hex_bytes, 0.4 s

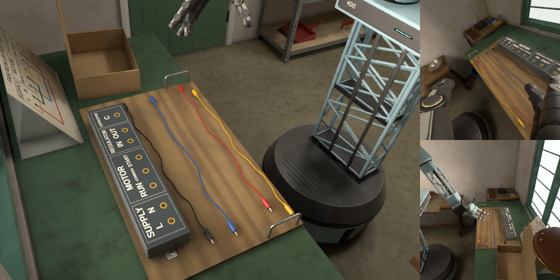R 54 524 979, 8 60 -79, -94 32 14, 152, tips 0 -89 176, 30 121 160, 0 86 179, -30 121 160. Camera 847, 5 71 70, 100 -7 0

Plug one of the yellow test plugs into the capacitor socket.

61198888575A42458432B80089180580080080080074E803800800800
